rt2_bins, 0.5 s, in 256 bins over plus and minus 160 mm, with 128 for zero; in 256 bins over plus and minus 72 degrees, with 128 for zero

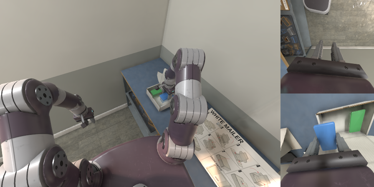R 415 -369 169, 0 -9 -100, 99 16 -1, 55. L 366 198 182, -4 0 -100, 1 100 0, 30. Base. Head -18 53. Camera 13 -24 843, 57 -18 -80, -31 -95 0

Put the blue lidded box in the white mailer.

0 145 127 123 128 128 128 131 127 128 128 128 128 128 174 128 128 128 128 128
